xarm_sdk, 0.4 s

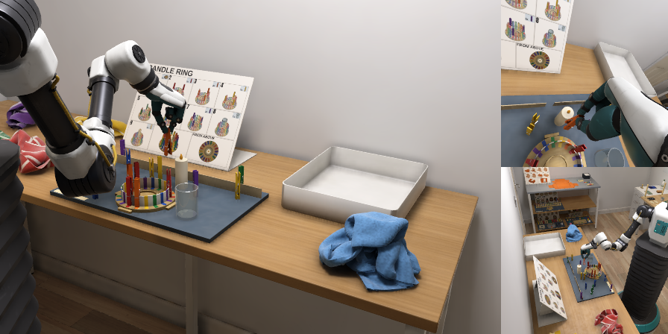R 491 -380 190, 15 3 -99, 42 -91 3, 0, tips 15 38 123, 18 54 125, 6 45 63, -10 42 57, -22 41 51. Base. Camera -816 -521 586, 93 -5 -36, -4 -100 3
arm.set_servo_cartesian([491.0, -380.2, 190.4, 178.1, -8.3, 25.4])
arm.set_gripper_position(0)
arm.move_thumb(15.3, 38.3, 123.5)
arm.move_index(18.3, 53.8, 125.5)
arm.move_middle(6.4, 44.5, 63.0)
arm.move_ring(-10.2, 41.5, 56.6)
arm.move_little(-21.7, 41.4, 51.5)
base.move(0.0, 0.0, 0.0)

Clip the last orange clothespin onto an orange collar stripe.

arm.set_servo_cartesian([448.8, -381.7, 181.3, 176.8, -8.1, 15.3])
arm.move_thumb(16.8, 51.0, 119.0)
arm.move_index(18.9, 39.9, 119.7)
arm.move_middle(6.4, 44.5, 62.9)
arm.move_ring(-10.1, 42.4, 55.8)
arm.move_little(-21.6, 42.2, 50.6)
